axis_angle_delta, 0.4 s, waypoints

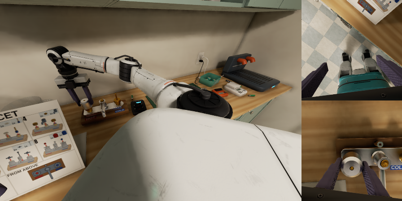R 593 -378 117, 0 0 -100, -86 -51 0, 53. L 304 29 324, 0 0 -100, 0 -100 0, 128. Base. Head -71 39. Camera 97 -81 495, 25 -73 -63, -95 -32 0

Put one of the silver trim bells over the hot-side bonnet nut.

right position: 0.0 0.0 -3.2; gripper: 4.3
left position: 0.0 0.0 0.0
base: 0.0 0.0 0.0
